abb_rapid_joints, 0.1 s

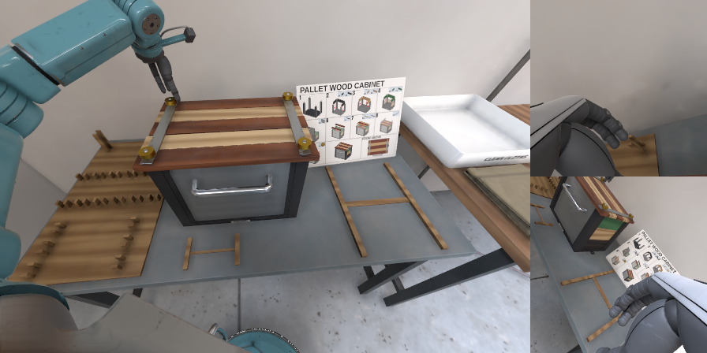R joints 117 94 -79 104 117 -86 -35, 398 -440 343, 0 -1 -100, 65 76 -1, 39, tips 15 20 124, 24 74 125, 6 74 126. L joints 103 58 -77 80 53 -94 71, 602 484 297, 1 -1 -100, -56 -83 0, 61, tips 24 1 124, 24 -74 126, 7 -74 125. Torso joints 237. Base. Head 20 49. Camera 171 26 560, 62 23 -75, 35 -94 0
T_ROB_R: MoveAbsJ [116.8,94.1,-79.2,103.5,117.3,-86.4,-34.6], vmax, fine, tool0;
T_ROB_R: g_MoveTo 38.6;
T_ROB_R: Set_thumb [14.7,19.9,124.0];
T_ROB_R: Set_index [23.9,73.5,125.3];
T_ROB_R: Set_middle [6.2,73.5,125.6];
T_ROB_L: MoveAbsJ [103.0,58.5,-76.8,80.4,52.9,-94.3,71.5], vmax, fine, tool0;
T_ROB_L: g_MoveTo 60.7;
T_ROB_L: Set_thumb [23.8,1.3,124.0];
T_ROB_L: Set_index [24.0,-74.3,125.8];
T_ROB_L: Set_middle [6.7,-74.4,125.4];
Set_torso [237.0];
Set_base [0.0,0.0,0.0];
Set_head [20.2,48.7];

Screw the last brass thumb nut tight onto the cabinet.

T_ROB_R: MoveAbsJ [116.6,94.3,-79.4,103.8,117.2,-86.0,-34.7], vmax, fine, tool0;
T_ROB_R: g_MoveTo 38.5;
T_ROB_R: Set_thumb [14.9,19.9,124.1];
T_ROB_R: Set_index [24.0,74.0,124.9];
T_ROB_R: Set_middle [6.1,74.2,125.2];
T_ROB_L: MoveAbsJ [102.7,58.3,-77.6,83.6,52.8,-95.5,74.1], vmax, fine, tool0;
T_ROB_L: g_MoveTo 43.0;
T_ROB_L: Set_thumb [2.8,-17.7,123.0];
T_ROB_L: Set_middle [6.9,-74.3,125.4];
Set_torso [239.5];
Set_base [0.1,-0.1,0.0];
Set_head [20.1,48.7];
